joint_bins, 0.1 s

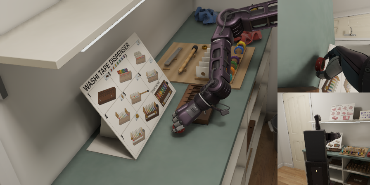R joints 81 13 -117 92 17 -57 46, 572 35 26, 56 -37 -75, 55 83 0, 23, tips 12 14 104, 12 63 106, 5 37 56, -8 34 50, -18 34 45. Torso joints 662. Base. Camera 488 992 785, 18 -83 -53, -98 -12 -14

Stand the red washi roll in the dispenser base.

131 129 129 131 134 126 126 26 128 128 128 128 128 128 128 128 128 128 128 128 128 128 128 128 128 128 128
